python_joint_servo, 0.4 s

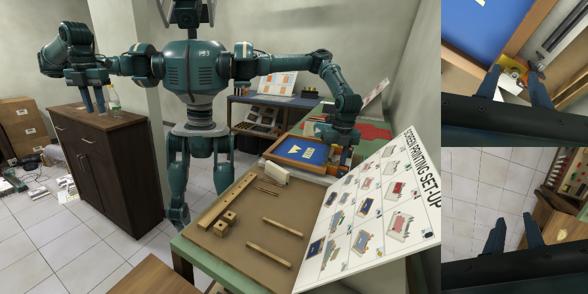R joints 94 63 -74 122 -79 105 -120, 367 -254 293, 1 0 -100, -1 100 0, 29. L joints 75 104 -97 104 88 -67 -5, 274 555 91, 0 0 -100, 10 100 0, 45. Torso joints 478. Base. Camera 967 202 450, -90 -9 -42, -9 100 -1
right.servo_j([1.635, 1.100, -1.295, 2.129, -1.373, 1.827, -2.089])
right.gripper.move(0.029)
left.servo_j([1.301, 1.811, -1.702, 1.810, 1.538, -1.172, -0.096])
left.gripper.move(0.045)
torso.move(0.478)
base.move(0.000, 0.000, 0.000)

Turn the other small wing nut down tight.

right.servo_j([1.634, 1.101, -1.296, 2.129, -1.374, 1.826, -2.090])
left.servo_j([1.323, 1.810, -1.721, 1.810, 1.533, -1.178, 0.883])
left.gripper.move(0.005)
